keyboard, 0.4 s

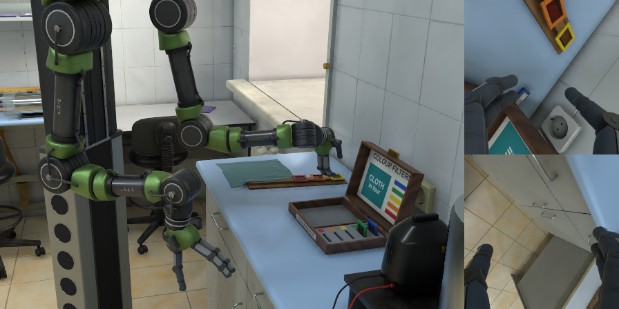R -61 718 1131, 48 85 -21, 78 -52 -34, 126, tips 0 -75 146, 12 74 147, -12 74 147. L 354 637 1712, 42 82 38, 50 -57 66, 62, tips 0 40 145, 12 -39 147, -12 -39 147. Base. Camera 759, 0 33 94, 100 -1 0

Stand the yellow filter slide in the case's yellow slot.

L> d19 f21 w86 k20 q26 j5
